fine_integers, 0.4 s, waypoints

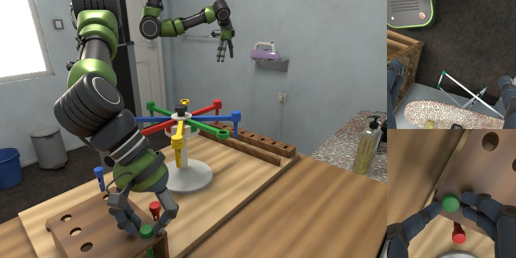R 443 -660 110, -4 -1 -100, -98 -19 4, 27, tips 0 -23 145, 12 22 146, -12 22 146. L 329 381 260, 0 0 -100, 17 99 0, 126, tips 0 75 145, 12 -74 147, -12 -74 147. Base. Camera 655 -944 449, -34 85 -41, 93 36 -3
44297,-66013,10989,23988,-19790,-331,2735,0,-2272,14491,1151,2166,14595,-1152,2181,14610,32926,38124,26038,2636,31274,-21,12610,0,7518,14543,1152,-7410,14653,-1151,-7409,14653,0,0,0

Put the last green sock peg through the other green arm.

44317,-65992,11106,25575,-17736,-244,3070,0,-2497,14563,1152,2396,14632,-1152,2332,14622,32917,38160,26025,2635,31268,-22,12610,0,7519,14543,1151,-7410,14652,-1151,-7410,14652,31,24,5
